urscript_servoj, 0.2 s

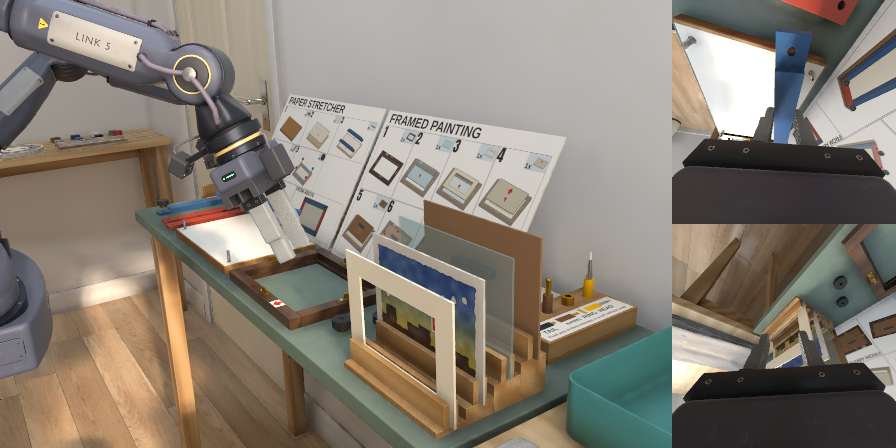R joints 20 10 -20 89 -19 45 14, 415 -577 184, 29 -31 -91, 73 69 0, 42. L joints -4 51 12 68 -6 56 -66, 609 40 86, 9 -42 -90, 98 20 0, 27. Torso joints 439. Base. Camera 97 -1237 440, 48 82 -31, 86 -51 -5
servoj([0.3542, 0.1662, -0.3475, 1.5541, -0.3321, 0.7820, 0.2381]) # right
rq_move(158) # right
servoj([-0.0659, 0.8849, 0.2096, 1.1851, -0.1081, 0.9773, -1.1454]) # left
rq_move(191) # left
set_torso([0.439])
set_base([0.000, 0.000, 0.0000])

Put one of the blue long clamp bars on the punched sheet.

servoj([-0.0763, 0.9815, 0.2437, 1.0618, -0.1283, 1.0651, -1.2528]) # left
rq_move(255) # left
set_base([0.000, 0.000, 0.0004])
